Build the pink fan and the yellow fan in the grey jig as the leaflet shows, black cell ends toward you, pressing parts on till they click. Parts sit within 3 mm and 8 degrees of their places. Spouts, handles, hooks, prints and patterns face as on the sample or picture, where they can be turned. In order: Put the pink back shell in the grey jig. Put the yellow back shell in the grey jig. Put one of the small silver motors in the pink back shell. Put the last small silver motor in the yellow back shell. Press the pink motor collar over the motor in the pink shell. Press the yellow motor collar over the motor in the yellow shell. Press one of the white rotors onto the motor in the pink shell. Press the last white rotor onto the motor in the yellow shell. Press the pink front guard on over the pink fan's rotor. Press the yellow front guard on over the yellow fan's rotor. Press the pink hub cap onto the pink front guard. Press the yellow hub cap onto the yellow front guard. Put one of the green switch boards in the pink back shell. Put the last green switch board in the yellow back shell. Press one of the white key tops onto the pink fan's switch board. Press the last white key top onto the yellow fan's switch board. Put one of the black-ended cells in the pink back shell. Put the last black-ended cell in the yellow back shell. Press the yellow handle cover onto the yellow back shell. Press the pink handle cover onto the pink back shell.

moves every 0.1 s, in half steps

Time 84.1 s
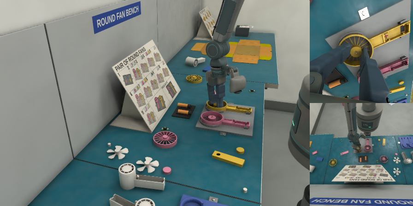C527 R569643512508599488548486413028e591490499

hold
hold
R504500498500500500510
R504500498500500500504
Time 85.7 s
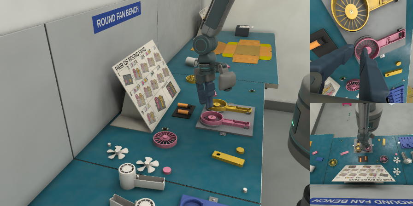C527 R552633492510599487549484415021e586483483

R429492412496500500500
R428494413496500500500
R428496414496498500500
R428496414
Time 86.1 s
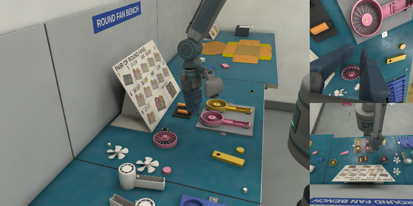C527 R537632474511598485550481415021e579486471

R428498413495498501500
R429498416
R430500415496500500500
R428502414496500500500
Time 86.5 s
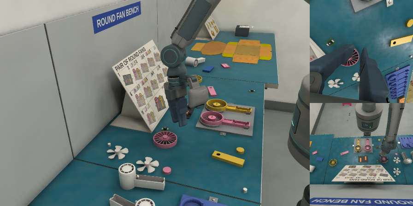C527 R521632456512598483550479416021e572491460

R428504414
R429506417496498500500
R429508417
R429510416494500501500
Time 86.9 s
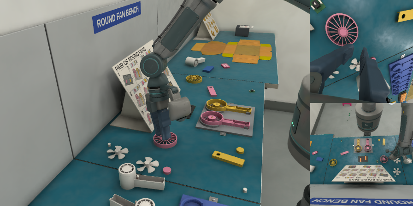C527 R508634440513597481551477417021e566501450

R431514417
R435520422497500501500
R449522438497498501500
R469520462
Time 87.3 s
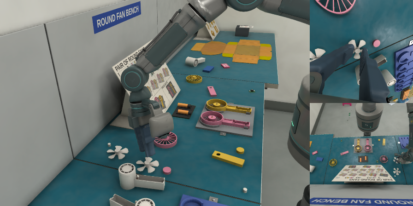C527 R494639423514597480551475418021e560514441

R486512484
hold
hold
hold
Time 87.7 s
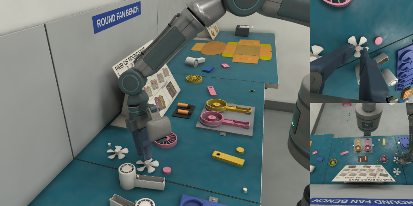C527 R493640422513597479551475418021e559517440

hold
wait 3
R504504498
R507518493
R508526491
